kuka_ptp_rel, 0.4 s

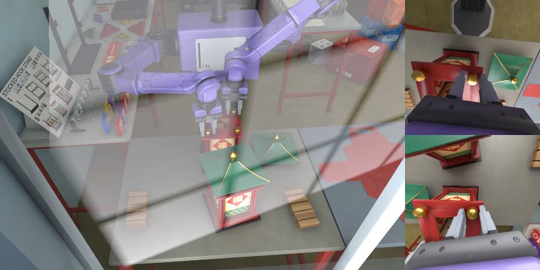R joints 91 35 94 113 -49 -115 -77, 420 -70 210, 0 0 -100, 23 -97 0, 33. L joints 144 17 55 131 -35 -61 95, 309 38 209, 0 0 -100, 8 100 0, 34. Torso joints 773. Base. Camera 1232 -91 971, -72 0 -69, 4 100 -4

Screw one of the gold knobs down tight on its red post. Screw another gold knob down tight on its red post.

R: PTP_REL {A1 -3.50, A2 -0.58, A3 3.47, A4 -0.17, A5 0.16, A6 -3.95, A7 -19.67}
L: PTP_REL {A1 4.63, A2 -3.72, A3 -3.01, A4 -0.02, A5 5.40, A6 4.33, A7 15.87}
